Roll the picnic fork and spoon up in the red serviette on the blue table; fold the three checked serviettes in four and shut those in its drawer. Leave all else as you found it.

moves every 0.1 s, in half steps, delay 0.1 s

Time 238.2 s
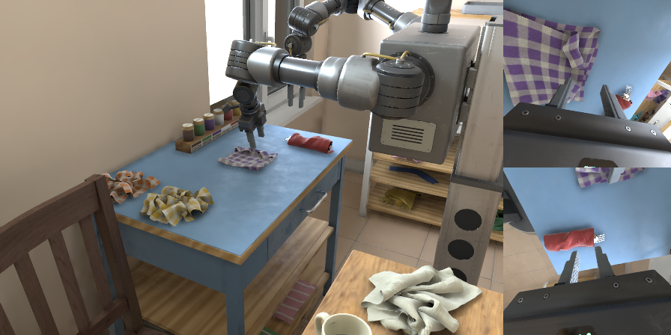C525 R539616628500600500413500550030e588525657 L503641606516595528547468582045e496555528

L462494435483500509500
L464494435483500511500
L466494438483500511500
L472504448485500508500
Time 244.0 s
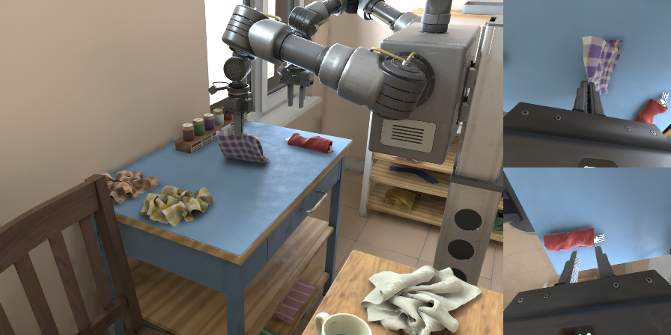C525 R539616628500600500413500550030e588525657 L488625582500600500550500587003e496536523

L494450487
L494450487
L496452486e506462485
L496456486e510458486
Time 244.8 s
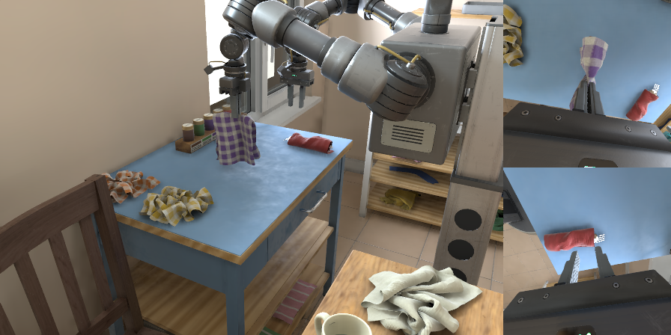C525 R539616627500600500413500550030e588525657 L486608577500600500550500586003e498523518

hold
hold
hold
hold
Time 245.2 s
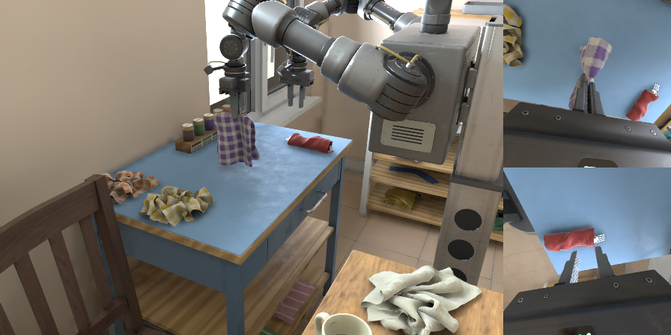C525 R539616628500600500413500550030e588525657 L486608577500600500550500586003e498523518

hold
hold
hold
hold
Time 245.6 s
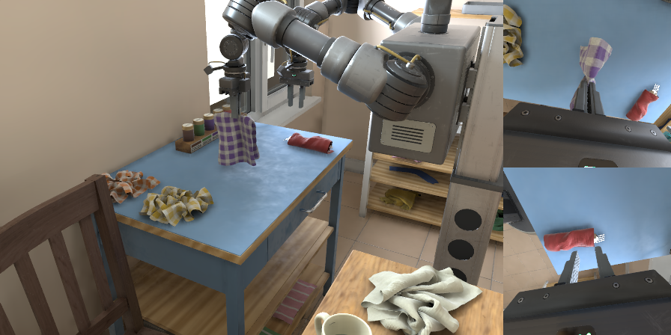C525 R539616628500600500413500550030e588525657 L486608577500600500550500586003e498523518

hold
hold
hold
hold
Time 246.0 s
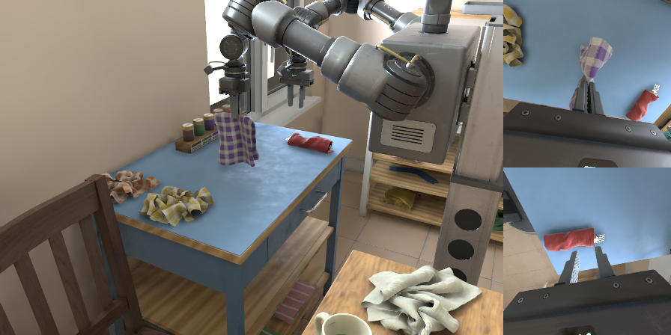C525 R539616628500600500413500550030e588525657 L486608577500600500550500586003e498523518

hold
hold
hold
B496500500
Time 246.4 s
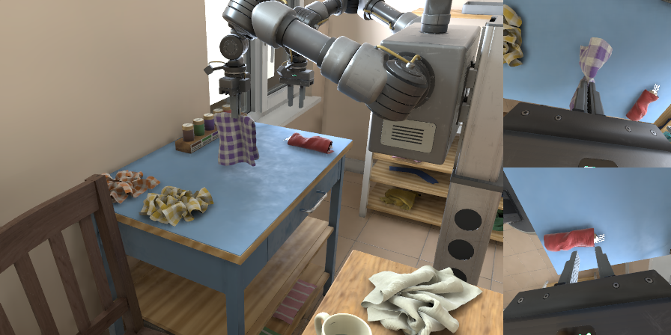C525 R539616628500600500413500550030e588525657 L486608577500600500550500586003e498523518

B486500500
B473500500
B460500500
L507492495 B450500500
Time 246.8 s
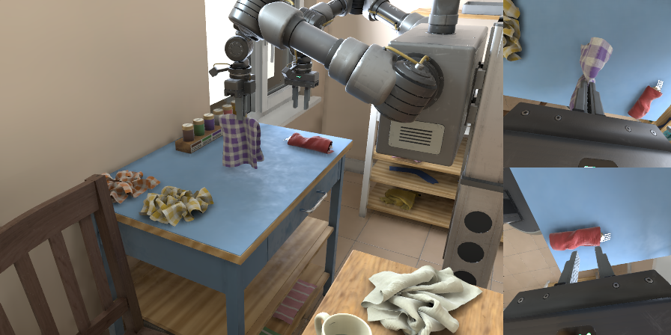C525 R545617624501600500413501550030e593525654 L493609574501600500550500586003e503523515

B442500500
L502498498 B439500500
B438500500
B441500501
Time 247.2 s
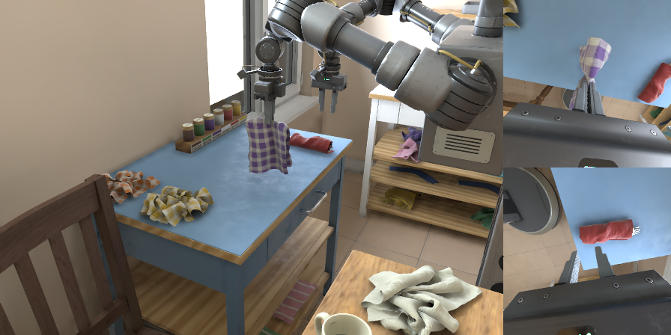C525 R567616611500600500413500550030e613525642 L515608561500600500550500586003e523523503

B448500501
B456500500
B468500500
B481500500
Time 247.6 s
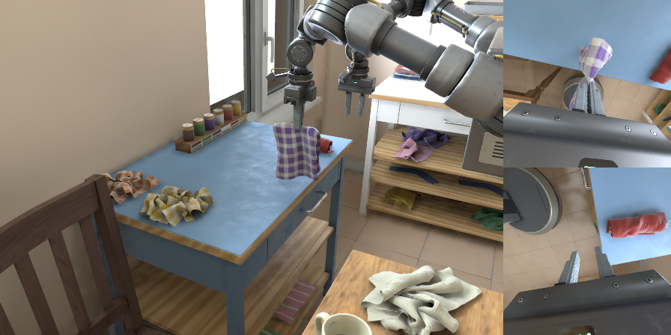C525 R585616601500600500413500550030e633525630 L532608550500600500550500587003e543523491

hold
hold
hold
hold
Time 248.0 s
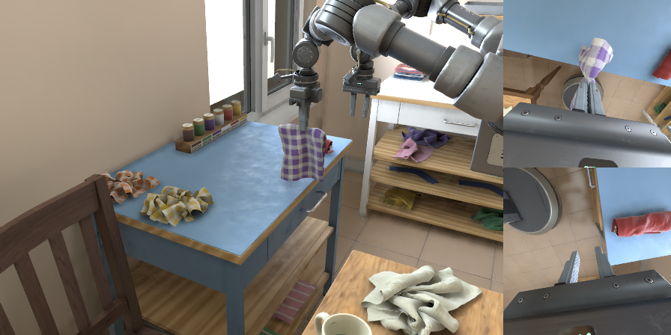C525 R588616599500600500413500550030e637525628 L536608548500600500550500587003e547523489

hold
hold
hold
hold
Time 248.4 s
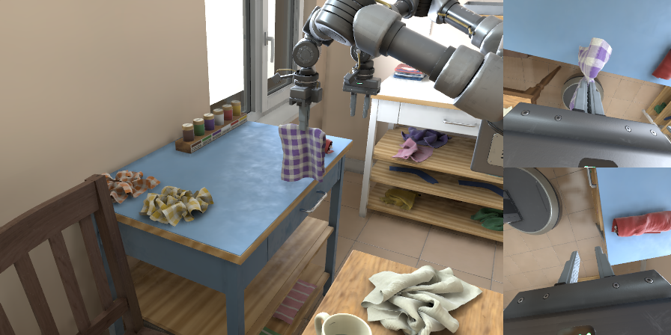C525 R588616598500600500413500550030e637525628 L536608548500600500550500586003e547523489

hold
hold
hold
hold
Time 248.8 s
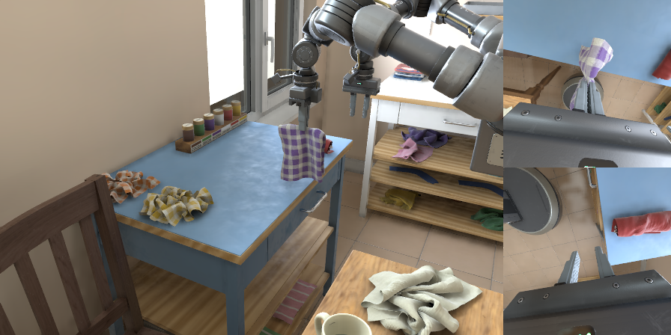C525 R588616599500600500413500550030e637525628 L536608548500600500550500586003e547523489

hold
hold
hold
hold
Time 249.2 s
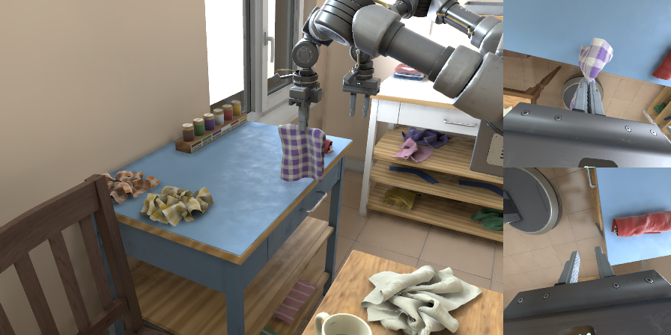C525 R588616599500600500413500550030e637525628 L536608548500600500550500586003e547523489

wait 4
R500522486502498514525
R497544470504496528500
R498552464503496532500
R498550464503496532500
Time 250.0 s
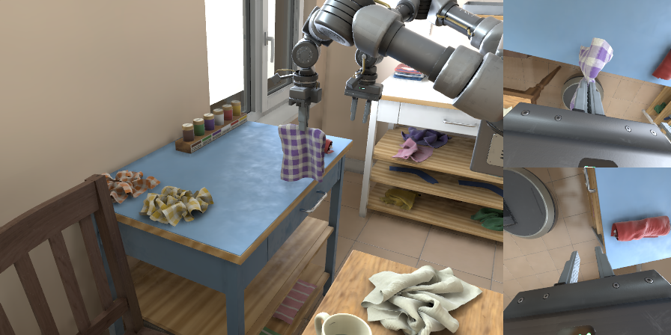C525 R588621596491600502413491549030e638528630 L536608548500600500550500587003e547523489

R498550464503498534500
R498550464503498534500
R498550464503496532500
R496552464503496532500e478566499
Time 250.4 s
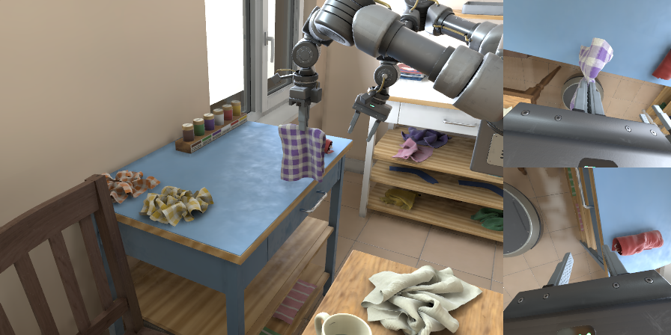C525 R588632588467594504417469546055e637538633 L536608548500600500550500587003e547523489

R496552464503496534500e477574497
R496550464503494534500
R487546466503490534500
R478540473503486532500
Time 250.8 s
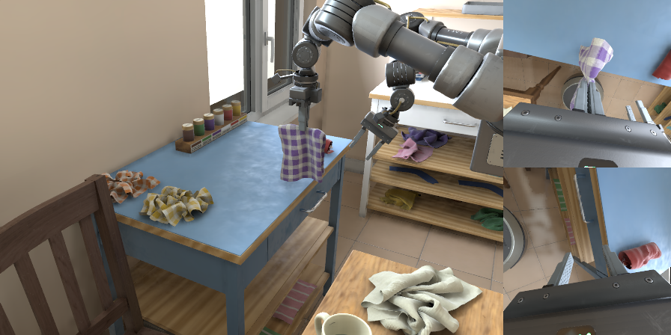C525 R587643580445583504425449542055e633555633 L536609548500600500550500587003e547523489

R477536481502488526500
R480530487503490522500
R480524489503490522500
R480524491504490524500
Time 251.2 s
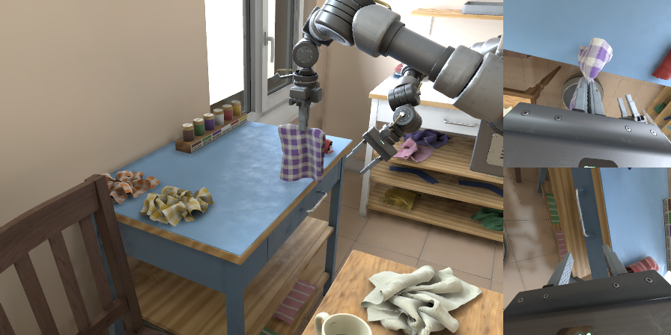C525 R583652575430572500433435535055e648582638 L536608548500600500550500586003e547523489

R479524493504490526500
R475528494504488528500
R470534490505488530500
R467538485505486534500
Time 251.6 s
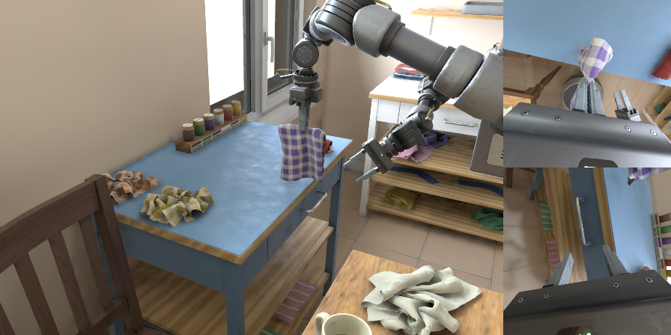C525 R579658572420560496442424529055e666606635 L536608548500600500550500587003e547523489

R469540481506484536500
R469540481506484536500
R468540479506484536500
R471538480505486534500e488538459
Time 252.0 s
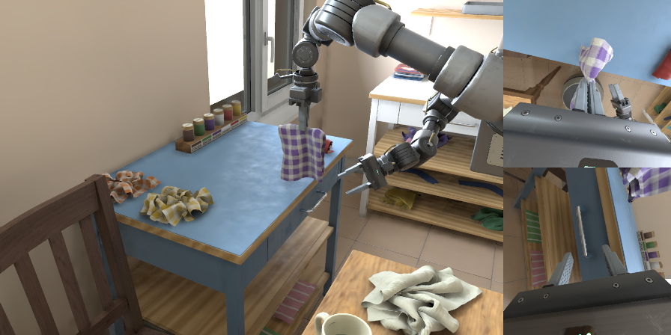C525 R572667568409540489458412521055e670619626 L536608548500600500550500587003e547523489

R482522489503492520500
R493508495501496508500
hold
hold
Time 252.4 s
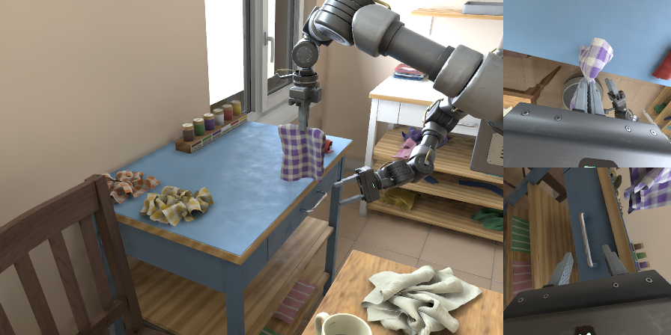C525 R568672566405526483471406516055e668625621 L536608548500600500550500587003e547523489

R500498500
hold
R498498500
hold
hold
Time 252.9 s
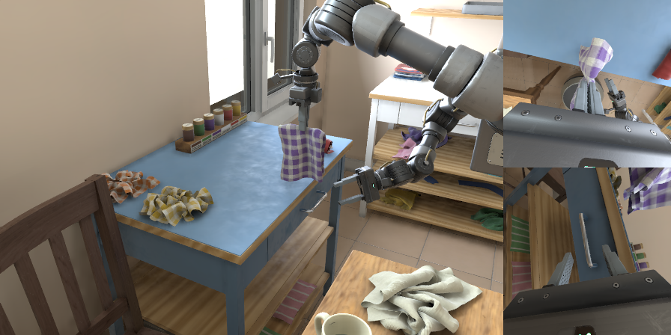C525 R568672566405526483471406516055e668625621 L536608548500600500550500586003e547523489

hold
R483504495500500500485
R464510489
R456512489
R458512488
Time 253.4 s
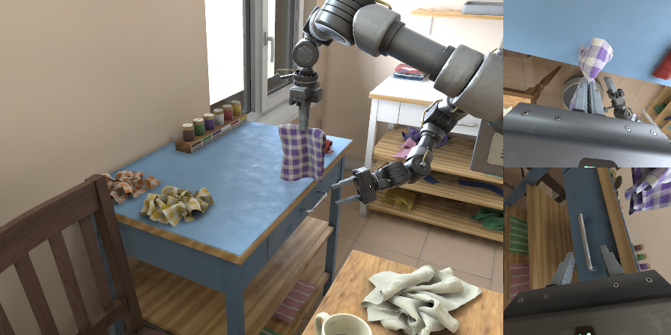C525 R566673565405526483471406516049e665625619 L536608548500600500550500587003e547523489

R460512488
R460512488
R464510489
R471508494
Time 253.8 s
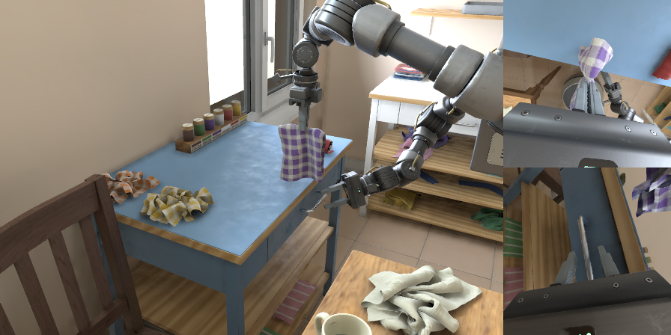C525 R555676562405526483472406516040e658627614 L536608548500600500550500587003e547523489

R473508496500500500497
R475506496
R486504498
R496500499
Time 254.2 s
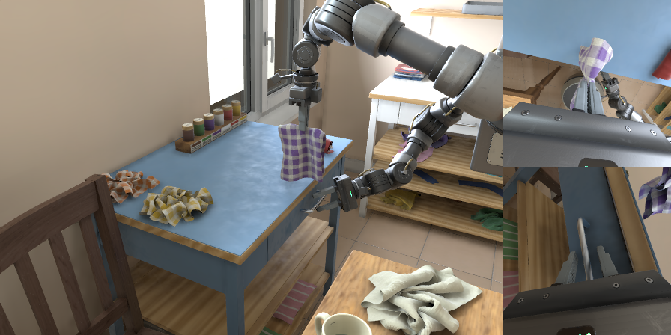C525 R550678561405526483472406517037e654628610 L536608548500600500550500586003e547523489

hold
hold
R500500500
hold
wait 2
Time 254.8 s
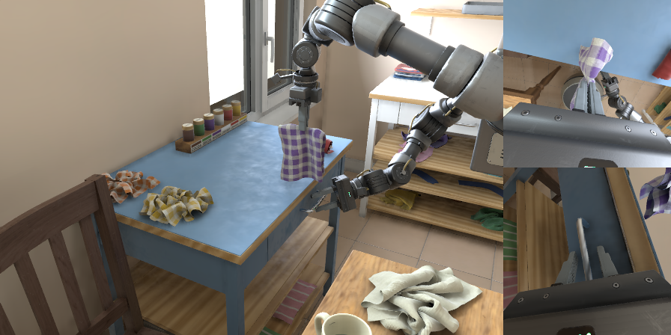C525 R549678561405526483472406516037e654628610 L536608548500600500550500587003e547523489

hold
hold
R502502498
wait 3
R500500500500500500463
hold
hold
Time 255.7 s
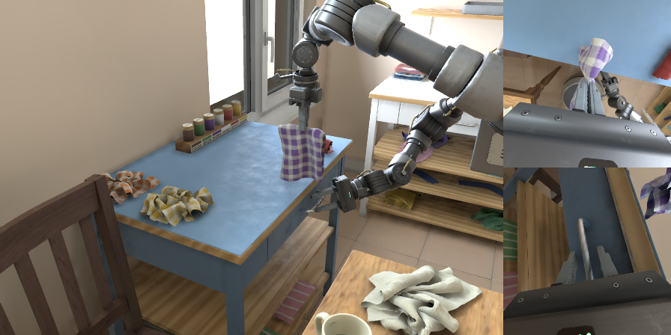C525 R549678561405526483472406516037e654628610 L536608548500600500550500587003e547523489

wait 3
R500498500
hold
R498498500500502500500
hold
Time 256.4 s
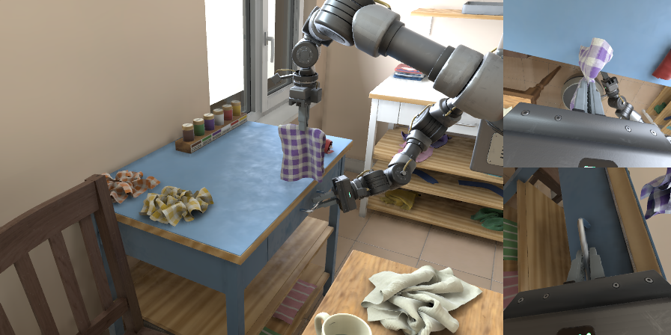C525 R549678561405526483471406516011e654628610 L536608548500600500550500586003e547523489

hold
R498498502
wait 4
R500498500
R504498499
R508498497
R511498494
R515498492e502500502
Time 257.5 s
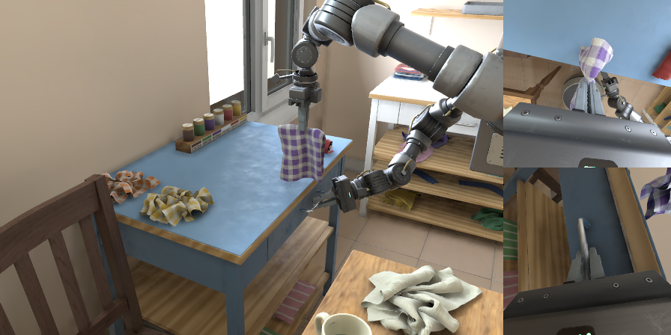C525 R549678561405526483471406516011e654629610 L536609548500600500550500587003e547523489

R519498489
R522498486
R522498486
R522498486
